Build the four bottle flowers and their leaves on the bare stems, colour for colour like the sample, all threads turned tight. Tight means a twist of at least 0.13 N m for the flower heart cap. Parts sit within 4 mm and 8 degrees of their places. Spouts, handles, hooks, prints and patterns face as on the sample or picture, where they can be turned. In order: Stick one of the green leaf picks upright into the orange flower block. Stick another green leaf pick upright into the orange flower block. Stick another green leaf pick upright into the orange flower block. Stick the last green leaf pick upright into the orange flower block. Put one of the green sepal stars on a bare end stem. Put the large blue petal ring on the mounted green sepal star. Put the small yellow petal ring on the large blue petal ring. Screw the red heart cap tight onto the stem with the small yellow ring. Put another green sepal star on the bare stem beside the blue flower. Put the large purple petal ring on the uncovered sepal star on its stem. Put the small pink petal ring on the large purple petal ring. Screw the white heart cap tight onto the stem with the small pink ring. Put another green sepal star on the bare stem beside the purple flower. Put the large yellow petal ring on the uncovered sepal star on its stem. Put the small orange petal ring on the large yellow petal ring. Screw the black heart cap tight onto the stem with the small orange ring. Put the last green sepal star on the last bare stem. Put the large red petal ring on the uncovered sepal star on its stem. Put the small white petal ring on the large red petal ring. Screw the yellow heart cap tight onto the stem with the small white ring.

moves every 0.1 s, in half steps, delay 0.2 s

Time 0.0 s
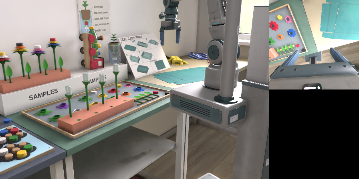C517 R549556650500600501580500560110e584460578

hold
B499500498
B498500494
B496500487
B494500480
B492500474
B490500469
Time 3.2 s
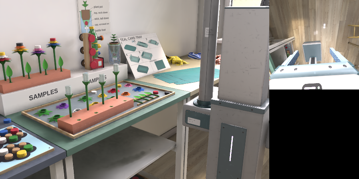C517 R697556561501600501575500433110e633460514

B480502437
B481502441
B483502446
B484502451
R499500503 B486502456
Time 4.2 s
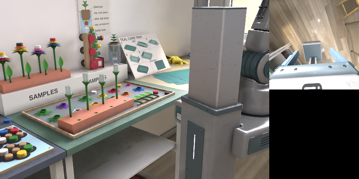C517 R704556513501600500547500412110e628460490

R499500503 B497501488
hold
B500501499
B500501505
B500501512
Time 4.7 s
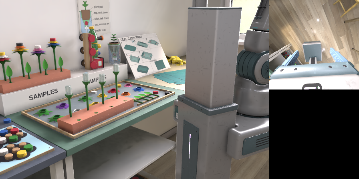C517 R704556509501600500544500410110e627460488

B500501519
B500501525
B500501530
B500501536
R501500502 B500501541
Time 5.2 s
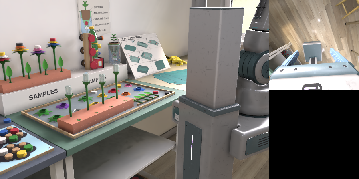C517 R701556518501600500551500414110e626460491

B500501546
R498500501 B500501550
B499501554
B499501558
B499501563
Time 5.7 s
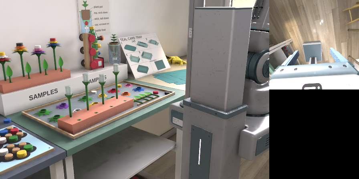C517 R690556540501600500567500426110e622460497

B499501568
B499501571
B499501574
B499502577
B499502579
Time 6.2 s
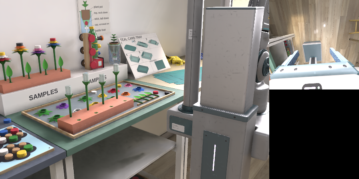C517 R672556562501600501582500443110e615460505

R498500501 B499502581
B499502583
B499502585
B500502586
B500502586
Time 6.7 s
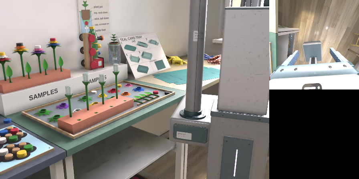C517 R641556583500600501596500471110e605460512

B499502586
B499502585
B499502586
B499502585
B499502583
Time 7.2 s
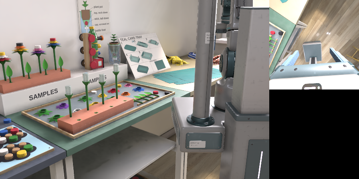C517 R603556594500600501600500503110e592460515

B499502582
B499502579
B499502576
B499502573
B498502570
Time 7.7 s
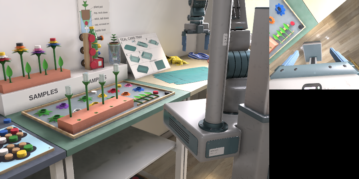C517 R566556593500600501594500533110e579460514

B498503566
B498503563
R501500502 B498503559
B498503554
B498503550
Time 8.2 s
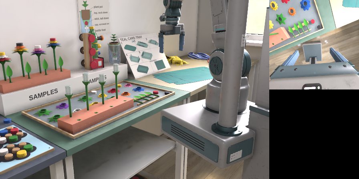C517 R538556584500600501583500556110e570460511

B498503546
B498503541
B498503535
B498503530
B498503525
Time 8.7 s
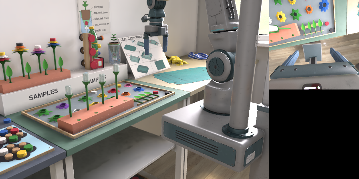C517 R520556574500600501573500569110e564460507

R503500501 B499503519
B499503513
R501500502 B499503507
hold
hold
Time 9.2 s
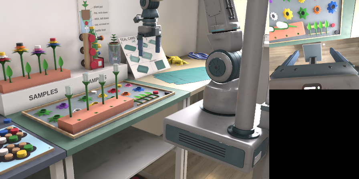C517 R514556570499600501568500573110e562460505

hold
R502510506498500497460 B500500500
R504524514493500493460
R506546527486498485460
R510564534481498479460
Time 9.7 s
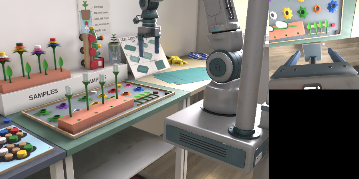C517 R515559571502600498568500574070e560461508

R512574540479498475460
R513574542479498475486
R516576542478498474500
R515576541476498475500
R513576542478498476500
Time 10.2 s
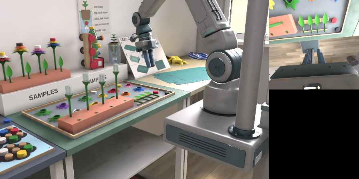C517 R518578581525595479566499575020e544476531

R513576542479498475500
R511576543479498475500
R508576542479498475500
R502570539480498477500
R496562534482498480500
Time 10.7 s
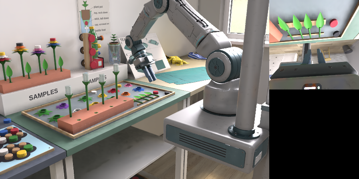C517 R521599593546580461565500576020e531504552

R494548520490498488500
R498534508497498495500
R498518501499500498500
R500510500
R500506500
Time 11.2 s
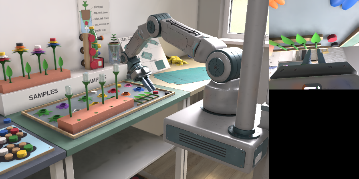C517 R520611598555570455564500577020e526524560

R500502500
hold
hold
hold
R507510503500502500500
R513522506501504502500
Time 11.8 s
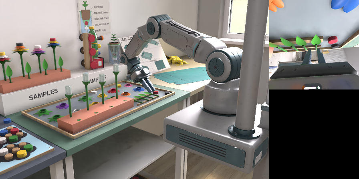C517 R520612598554571454564500577020e526524560

R512526504
R507522503
hold
hold
hold
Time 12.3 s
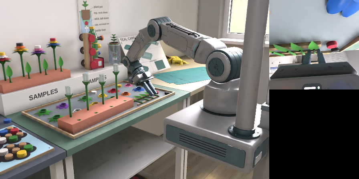C517 R522617599553571454565500576020e527527562

R500500500502500499486
R500500500
hold
hold
R500492500
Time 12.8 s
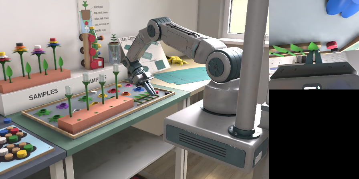C517 R522617599553571454565499576007e527527561

R499476498500500500497
R501464490502500503504
R499462477507500510500
R488464453513500516500
R471468430519500521500
R457474419521498525500
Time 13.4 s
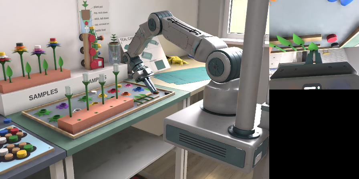C517 R522610595550575457565500576007e528512556

R449478414522498526500
R446480413523500528500
R444482415523500528500
R444484417522500526500
R441486417522500526500
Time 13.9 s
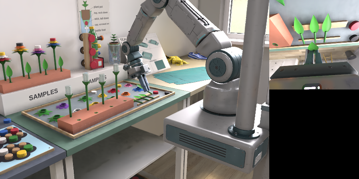C517 R508603570527594477564500576007e532486536

R439486418522500526500
R438486419523498528500
R436488420523498528500
R436488420521500529500
R434490421521500529500
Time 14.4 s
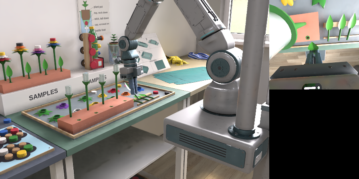C517 R493599550505600496564500577007e535472516

R433492422523500528500
R434492428522498526500
R441494438520498523500
R445496445518500520500
R443496446518500520500
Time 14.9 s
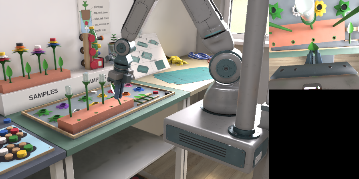C517 R475597529479596516563501578007e533469496

R442498447519500521500
R439498447519500521500
R432498444520498523500
R423500440522498526500
R422502446524500525500
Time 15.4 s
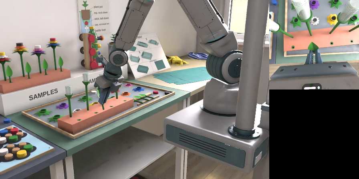C517 R457596513459585533563500578007e525475465

R426504455520500523500
R448512472514498517500
R475518488508498509500
R492516495
R499512498
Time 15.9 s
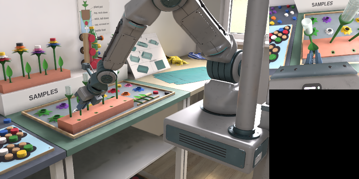C517 R441598502445571544563500578007e520493437

R501508502
hold
R502502499
hold
hold
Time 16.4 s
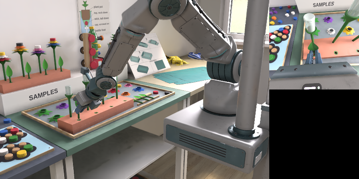C517 R441600502445570545562500578007e519495437

hold
R499500498495500496500
R499498496490500492500
R499496498
hold
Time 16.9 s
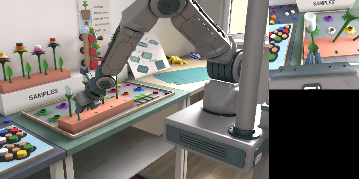C517 R441600502447573542563501578007e518492440

hold
hold
hold
hold
hold
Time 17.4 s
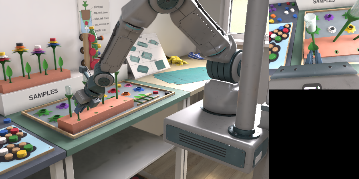C517 R441600501447574541562501578007e518491442

R502502499
R502506499
R500508500
R500510500
R500510500
R500510500
R500508500
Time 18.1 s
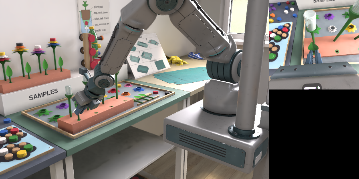C517 R441602501447574541562501578007e517493441

R500508500
R500510500
R500510500
R500508500
R500508500
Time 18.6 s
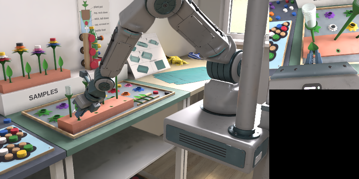C517 R441605501447574542562501578007e516495440

R500508500
hold
hold
hold
R500500500498500501513
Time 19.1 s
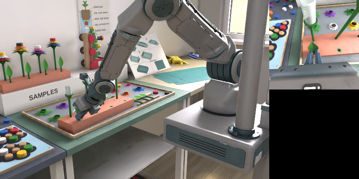C517 R441606501447574542562501578007e515496440

hold
hold
hold
R505492497
R512480490
R526468488498500497500
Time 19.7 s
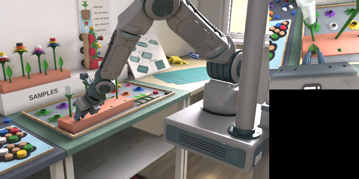C517 R441606501447574541562502578020e516495441

R538462497495500492500
R554464517487500484500
R572472541479502475500
R579478559477502472500
R573484565477500472500
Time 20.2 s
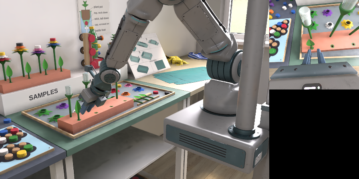C517 R451598502454581536563501578020e525479455

R570490564477500472500e533458638
R572494570477500472500e531474618
R573496572475500473500e527486604
R571498576474500471500
R571500580473500470500
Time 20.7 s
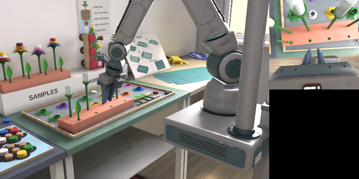C517 R473595522480597515564501577020e533468490

R572504582475500469500
R571506583476502470500
R569508584476502470500
R568508587476500470500
R566510586476500470500
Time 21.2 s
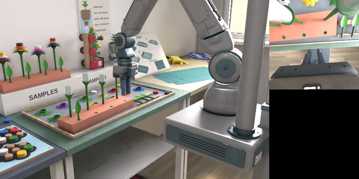C517 R491595542505600494564501576020e532472511

R564512587476502470500
R561516589476502470500
R557518592476500470500
R552522590476500470500
R543526591476500470500
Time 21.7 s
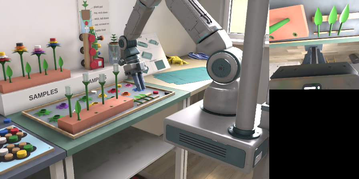C517 R508599567532590471565501576020e525488533

R525532586477500472500
R508538574482500476500
R498536544489500483500
R496530519496500493500
R497518507499500498500
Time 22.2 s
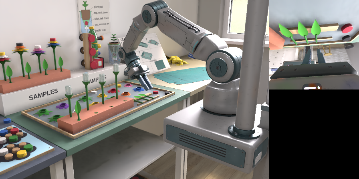C517 R516607589552572454566500575020e519518552

R499510503
R500506500
hold
hold
R500502500
